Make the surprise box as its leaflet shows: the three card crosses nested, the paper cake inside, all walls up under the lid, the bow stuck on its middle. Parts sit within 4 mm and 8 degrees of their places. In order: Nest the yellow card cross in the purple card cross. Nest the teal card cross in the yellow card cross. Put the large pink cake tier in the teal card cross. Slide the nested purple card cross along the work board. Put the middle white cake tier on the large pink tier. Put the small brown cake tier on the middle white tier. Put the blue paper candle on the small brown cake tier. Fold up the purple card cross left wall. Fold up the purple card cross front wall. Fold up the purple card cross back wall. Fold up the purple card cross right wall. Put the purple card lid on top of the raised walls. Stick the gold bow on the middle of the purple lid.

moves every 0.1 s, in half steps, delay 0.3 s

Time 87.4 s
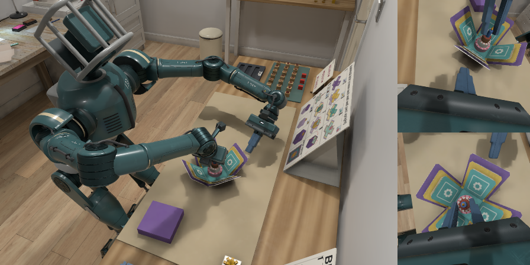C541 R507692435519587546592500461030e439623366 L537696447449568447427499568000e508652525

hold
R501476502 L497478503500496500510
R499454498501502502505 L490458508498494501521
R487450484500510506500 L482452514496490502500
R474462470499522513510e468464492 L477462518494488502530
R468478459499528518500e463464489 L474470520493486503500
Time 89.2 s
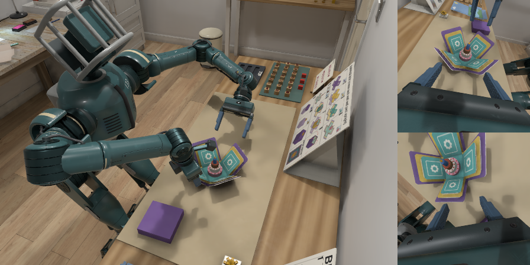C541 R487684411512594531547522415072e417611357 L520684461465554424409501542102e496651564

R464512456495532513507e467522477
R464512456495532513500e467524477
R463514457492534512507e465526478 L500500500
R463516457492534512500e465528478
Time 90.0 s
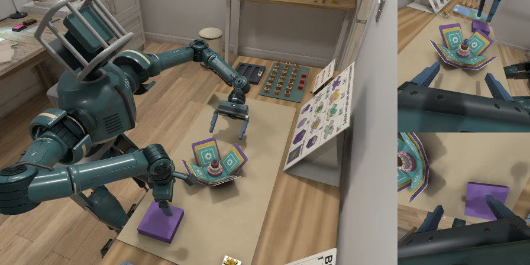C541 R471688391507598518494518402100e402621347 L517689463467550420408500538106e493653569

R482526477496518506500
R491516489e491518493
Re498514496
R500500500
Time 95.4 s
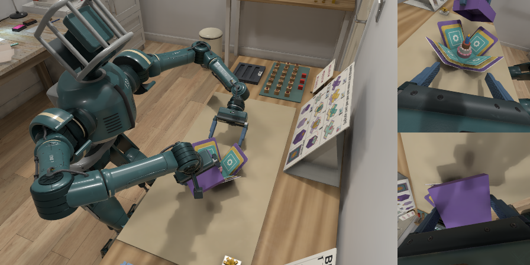C541 R496682411519585549412537471108e419628350 L516694459467550420408500538106e495654566

R501502502 L499500498
R504514505500502500500 L500500494
R508526510e511500506 L500498489500502500500
R506526510 L500500489
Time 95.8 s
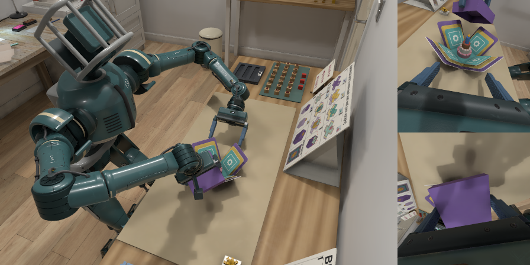C541 R497683412520585550412537471108e419629350 L516694459467550420408500538106e495654566

R506516508 L499500492
R503508507 L498500494
R503500507 L498500496500500500495
R505494513498500501500 L497496493
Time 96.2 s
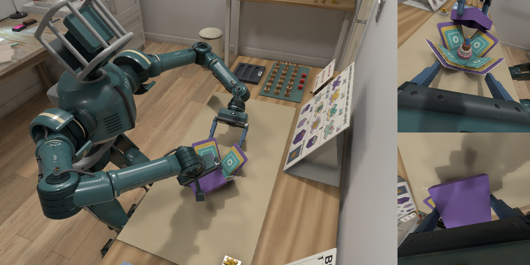C541 R498687414520584550412537472108e421629351 L516694457466550420408499539106e496654564

R508490518496500502500 L495494487500500500487
R511488521493500503500 L493492483
R512488523491500504500 L493492483500500500490
R512488528487500505500 L493492483
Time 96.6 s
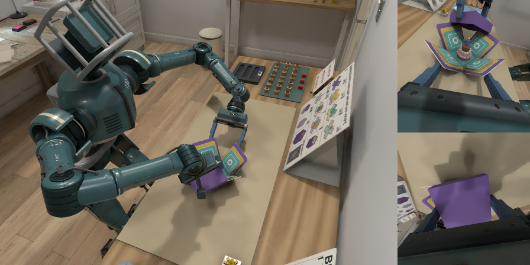C541 R499687416520585549411537472108e423629352 L515693455466550420408500539097e496654563

R512488530485500506500 L493494483500500500490
R514488533485500506500 L492494482
R516490532485500506500 L492496482500500500490
R515492531487500505500 L492498482
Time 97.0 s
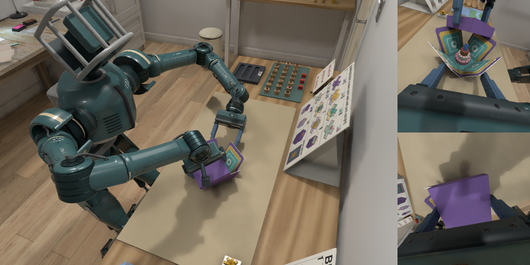C541 R501685422517589542410531469108e429624357 L514692452466550421408499539079e497653562

R515494531489500505500 L493498483500500500490
R512496528491500504500 L494498485
R509498522493500503500 L495500487500500500496
R508498518 L495502487
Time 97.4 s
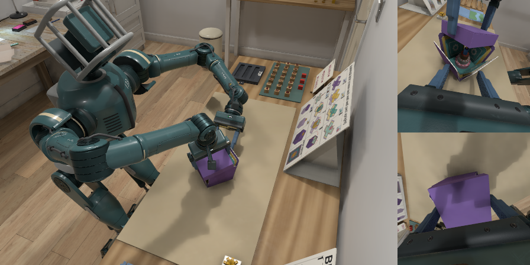C541 R504683428512594532409523466108e436619366 L512691448466550421408499539060e499653559

R509498516 L495502489
R505498511 L494502492
R503498507500500500500 L495500493
R503502507491500504500 L498500496
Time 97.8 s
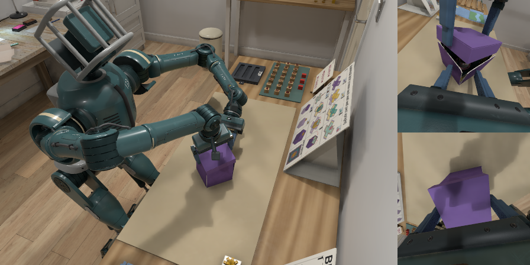C541 R506682433510596527408520465108e441617373 L511691445466550421408499539052e500653557

R504506509482500508500
R504510509475500508500
R502510506476500510500
R502510504478500509500
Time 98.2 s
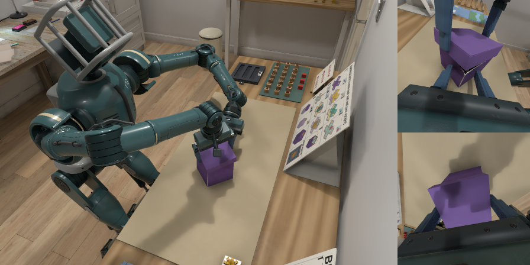C541 R507683434508597522408515464108e443616376 L511691445466550421408499539052e500653557

R503510503481502506500
R501510497488502503500 L502502504
R498506494 L505502513
R497508493 L512500530
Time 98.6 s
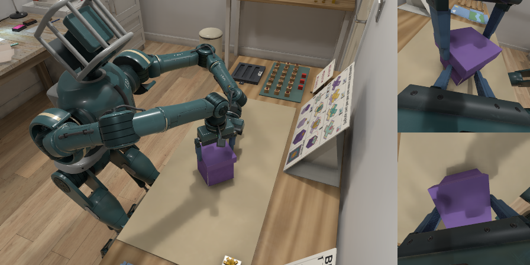C541 R507685435500600505407502462108e448614387 L511691445466550421408500539052e500653557

R498508494 L518496542
R498512496 L522486553e482490534
R499514498 L524478557
R499512498 L515484537
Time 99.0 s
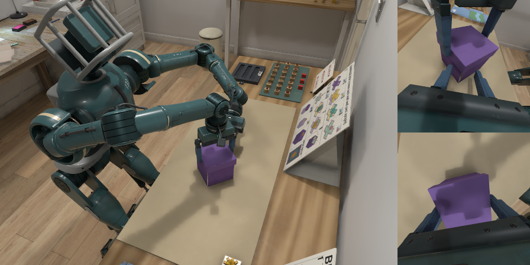C541 R507686434499600501407500463108e449614389 L513691449466550421408500539052e499654559

R500510500498500501500
R500508500
R500506500
hold
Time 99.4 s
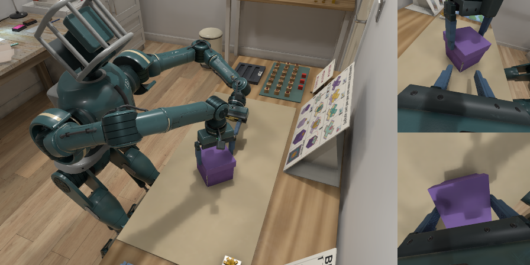C541 R507689434499600501407500463108e449615388 L516688458466550420408500539052e495652565

hold
R500506500501498502510
hold
R500482500500500500500 L502492506
R500446500 L503474518
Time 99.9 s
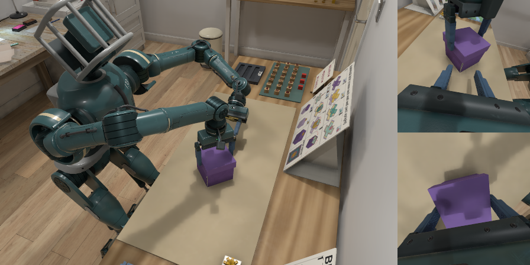C541 R507689434500600501407500463108e450616389 L516688458466550421408500539052e495652565

R501434487497498499496 L507458538
R503454462497494497500 L513452562
R505478435495488493490 L515452578
R508492410492484492500e471492456 L517458586
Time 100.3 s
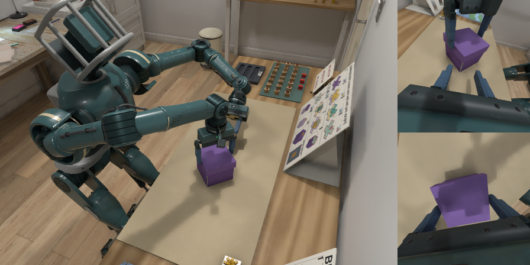C541 R507685434500600501407500462110e449614389 L517686460466550421408499539052e495651566

R509500398492482490493e469496452 L516462589
R509506397492482490500 L517468593
R509510397490482491494 L517476593
R509514397488482492500 L516484591
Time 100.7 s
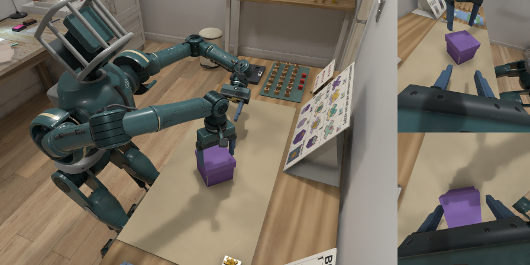C541 R508678421504600497411502455099e444611382 L520676476466550421408500539052e488649575

R509514397488484492493 L514498574
R509516397490484491500 L511512552
R509518397490482491494 L505516528
R509518398488482492500 L502508510
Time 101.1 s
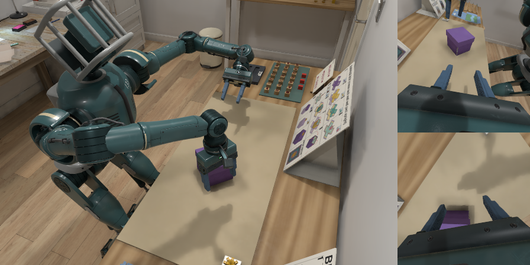C541 R510680398512599491418504443086e437613371 L523670496466550421408500539052e480649582

R508520399488484492486e474516470 L499502503
R508524399488484492500e475526467
R509526403488484492500e478540464
R509530407488484492500
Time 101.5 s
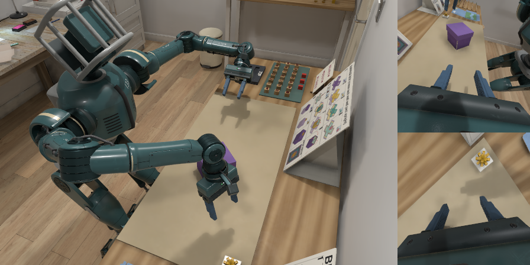C541 R512684376519597485427504432073e431617363 L525672503466550421408500539052e478649584

R505532424489488494500
R504530448492492497500
R504522472495496498500
R500510489497498499500
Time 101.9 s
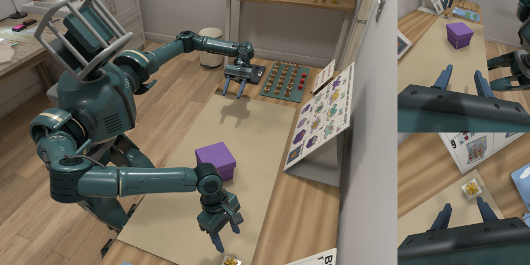C541 R514689354527594480436502423059e426624356 L525672503466551421408500539052e478649584

hold
hold
hold
R504520498
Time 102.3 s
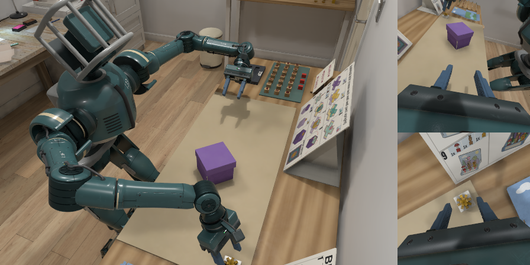C541 R515694347529593477439500421059e425627354 L525672503466551421408500539052e478649584

R506538498
R504540498
R503528501
R501514502 L500500500
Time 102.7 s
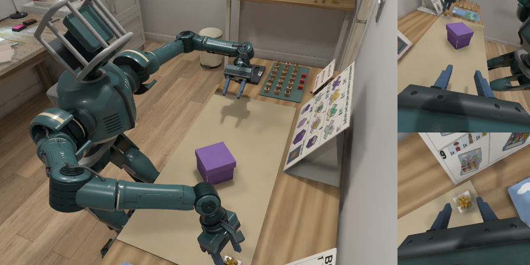C541 R515697347530593477439500421059e426628354 L525672503466550421408500539052e478649584

R500506500
hold
R500500500500500500476
hold
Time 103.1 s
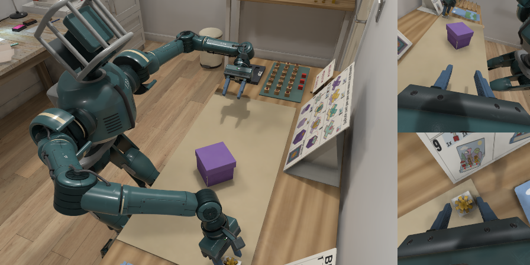C541 R516702347530593477439500421059e427631354 L525672503466551421408500539052e478649584

hold
hold
hold
hold
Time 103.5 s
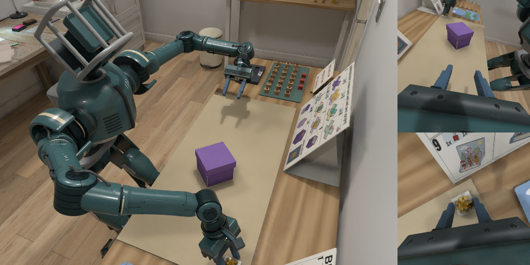C541 R516702347530593477439500421041e427631354 L525672503466550421408500539052e478649584

R500498500
R500484500
R500472500
R500468500
R500472500
R500482500
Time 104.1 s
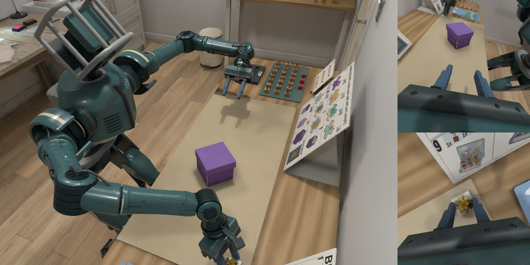C541 R516701347530593477439500421040e427630354 L525672503466551421408500539052e478649584

hold
hold
hold
R499486518500496500500
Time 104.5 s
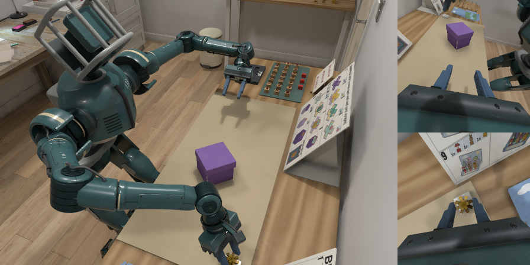C541 R516695347530593477439500421040e426628354 L525672503466550421408500539052e478649584

R497472538501490502500
R494464563501484502500
R491466586503478503500e496470510
R492468599503476503500
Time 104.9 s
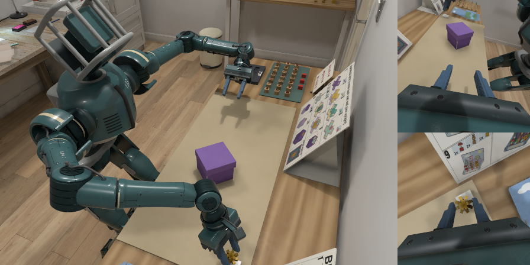C541 R516693349530593478441500419040e426628354 L525672503466551421408500539052e478649584

R491470603501474502500
R491474603501474502500
R490476606501474502500
R490480606503474501500
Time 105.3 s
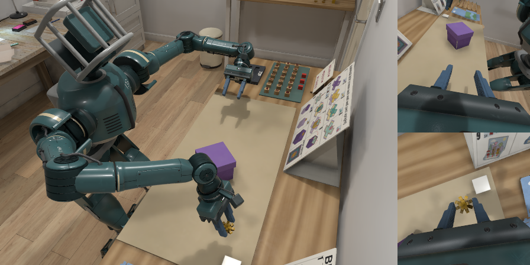C541 R514686368532593484455500411040e425622356 L525672503466550421408500539052e478649584

R490480606503472501500
R490484606502472499500e521478528
R491484608500472500500
R490486606499474498500
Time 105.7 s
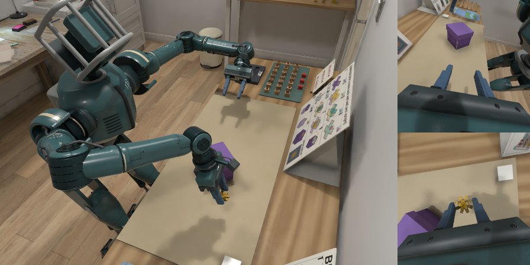C541 R511681391534594491473500404040e427617360 L525672503466550421408500539052e478649584

R490490606501474497500
R491496603501474497500
R490502595501476497500
R493510572501482497500
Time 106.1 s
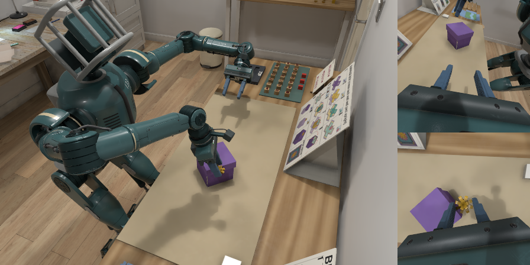C541 R509677414536593497493500400040e432613367 L525672503466551421408500539052e478649584

R496514547502488499500
R499510522500494500500
R499504507
hold
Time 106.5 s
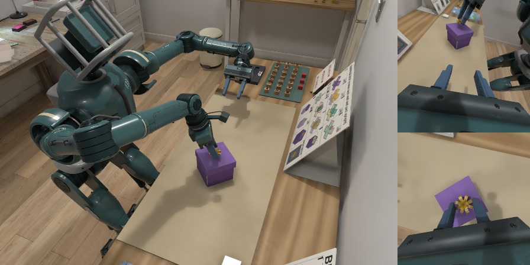C541 R507678433537593503509500400040e439612374 L525672503466551421408500539052e478649584

hold
hold
hold
R502512499
R504524498
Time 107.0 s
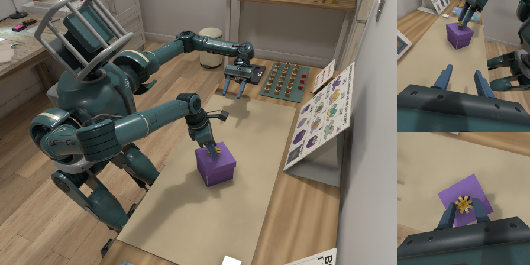C541 R507679434537593504511500401040e440613375 L525672503466551421408500539052e478649584

R504520500
hold
R500506500
hold
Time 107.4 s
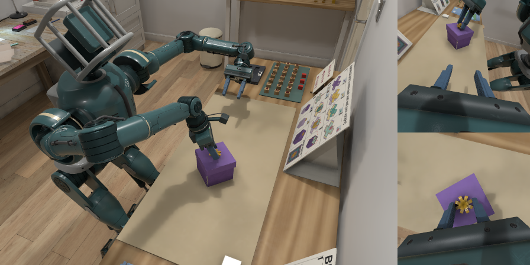C541 R507682434537593504511500401040e441614375 L525672503466551421408500539052e478649584

hold
hold
R500506500501500502514
hold
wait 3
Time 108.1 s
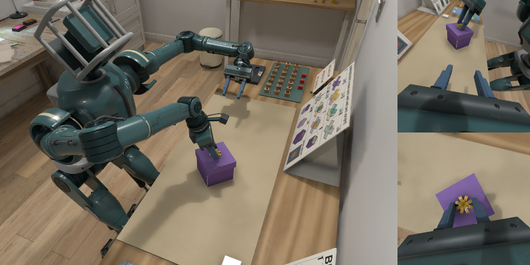C541 R507682434537593504511500401040e441614375 L525672503466551421408500539052e478649584

hold
R499478498e490484502
R493454494
R473438481
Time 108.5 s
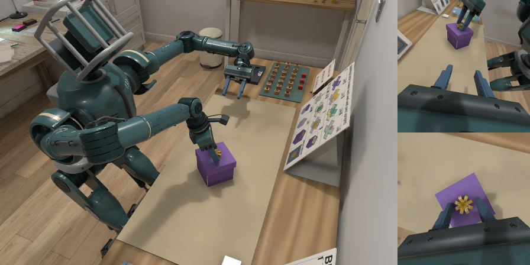C541 R507683434537593504511500401054e441614375 L525672503466550421408500539052e478649584

R451436466
R437440453
R427452444
R424466443
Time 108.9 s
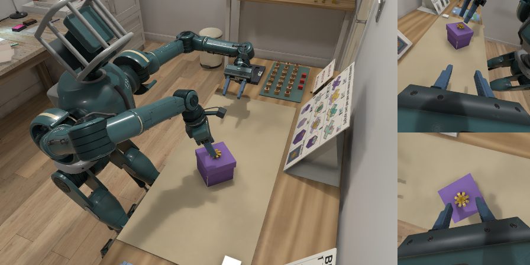C541 R504673431537593504511500401054e437610374 L525672503466550421408500539052e478649584

R427480446
R446500460
R465516473
R484516487501498502500
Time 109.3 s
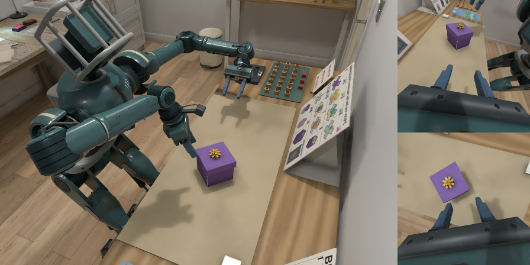C541 R488663420537593504511500401054e420607362 L525672503466550421408500539052e478649584

hold
R500502500500500500500
hold
hold
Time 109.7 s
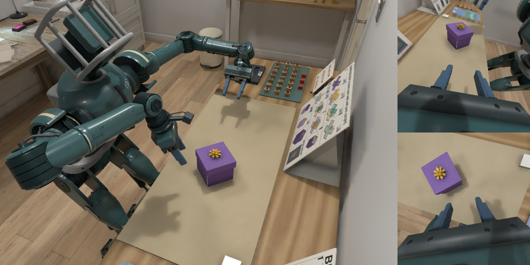C541 R482665415537593505512500401054e412610355 L525672503466550421408500539052e478649584

hold
hold
hold
hold
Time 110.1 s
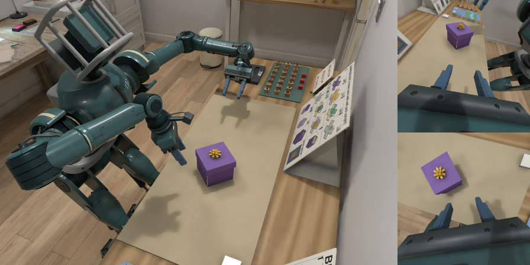C541 R482665415537593504511500401054e412610355 L525672503466551421408500539052e478649584

hold
hold
hold
hold
